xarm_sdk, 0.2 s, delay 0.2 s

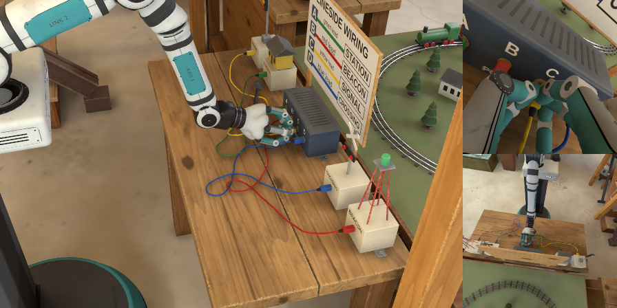R 775 14 47, 92 -5 -38, -18 -93 -31, 6, tips 0 -10 141, 3 -1 137, 7 8 140, -2 13 142, -10 -9 142. Base. Camera 293 -1124 997, 20 73 -65, 96 -27 0
arm.set_servo_cartesian([775.0, 14.0, 47.2, -140.2, -60.5, -46.6])
arm.set_gripper_position(34)
arm.move_thumb(0.0, -10.3, 141.2)
arm.move_index(3.3, -1.4, 137.4)
arm.move_middle(6.6, 7.5, 140.3)
arm.move_ring(-1.6, 13.1, 141.7)
arm.move_little(-10.4, -9.5, 142.1)
base.move(0.0, 0.0, 0.0)

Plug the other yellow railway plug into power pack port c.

arm.set_servo_cartesian([786.0, 13.3, 48.1, -139.6, -60.9, -47.3])
arm.set_gripper_position(77)
arm.move_thumb(0.0, 8.0, 127.5)
arm.move_index(-16.1, 5.4, 120.3)
arm.move_middle(-10.6, -14.5, 117.8)
arm.move_ring(11.2, -15.9, 116.6)
arm.move_little(16.7, 7.4, 116.9)
